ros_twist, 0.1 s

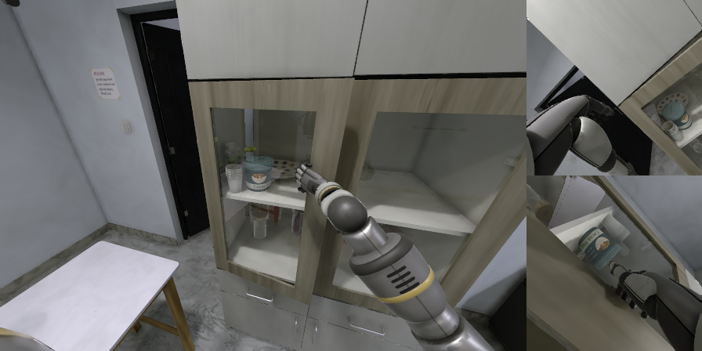R 653 6 1259, 98 -21 4, 22 98 -1, 0, tips 54 81 67, 20 67 87, 5 67 92, -11 66 88, -26 57 76. L 358 387 1606, 43 3 -90, -90 -4 -43, 81, tips 13 10 103, 18 -89 104, 3 -89 105, -11 -90 102, -24 -88 86. Camera 136 34 1483, 88 24 -42, 27 -96 1

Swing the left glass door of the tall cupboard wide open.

right_twist: {linear: {x: -0.151, y: 0.067, z: 0.000}, angular: {x: -0.06, y: -0.02, z: 0.24}}
right_gripper: {position: 0.000}
right_thumb: {thumb_x: 0.000, thumb_y: 0.000, thumb_z: 0.000}
right_index: {index_x: 0.000, index_y: 0.000, index_z: 0.000}
right_middle: {middle_x: 0.000, middle_y: 0.000, middle_z: 0.000}
right_ring: {ring_x: 0.007, ring_y: -0.001, ring_z: 0.009}
right_little: {little_x: 0.000, little_y: 0.000, little_z: 0.000}
left_twist: {linear: {x: -0.002, y: -0.004, z: 0.001}, angular: {x: 0.00, y: 0.00, z: 0.00}}
left_gripper: {position: 0.081}
left_thumb: {thumb_x: 0.000, thumb_y: 0.000, thumb_z: 0.000}
left_index: {index_x: 0.000, index_y: 0.000, index_z: 0.000}
left_middle: {middle_x: 0.000, middle_y: 0.000, middle_z: 0.000}
left_ring: {ring_x: 0.000, ring_y: 0.000, ring_z: 0.000}
left_little: {little_x: 0.000, little_y: 0.000, little_z: 0.000}
